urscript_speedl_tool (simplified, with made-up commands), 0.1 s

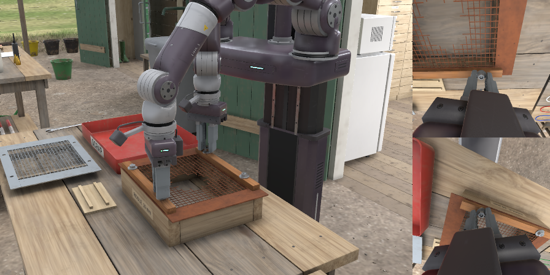R 1 426 1101, 0 100 -1, 89 0 -46, 21. L -98 424 840, -1 100 0, 30 0 -96, 21. Base. Camera 532, 0 34 94, 100 0 0

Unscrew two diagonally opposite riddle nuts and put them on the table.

right: speedl(in_tool([0.003, -0.005, 0.004, -0.02, 0.03, 2.18]), a=5)
right: rq_move(198)
left: speedl(in_tool([0.004, -0.001, 0.000, 0.00, -0.01, 2.18]), a=5)
left: rq_move(198)
set_base([0.000, 0.000, 0.00])
